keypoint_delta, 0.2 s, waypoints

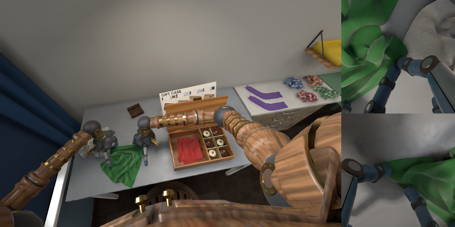R -185 912 355, -17 98 -3, -97 -17 -18, 40, tips 0 -29 179, 146 0 158, 0 30 179, -146 0 157. L -396 887 319, 0 100 0, -98 0 -18, 0, tips 0 12 179, 115 0 177, 0 -7 179, -115 0 177. Base. Camera 935, 0 83 56, 100 0 0

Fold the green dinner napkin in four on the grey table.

R500502500505502501496500499t500497502i500500500m500500500r499500500 L499500500496500500505500501t500484490i500500500m500523484r499500500 B500501500
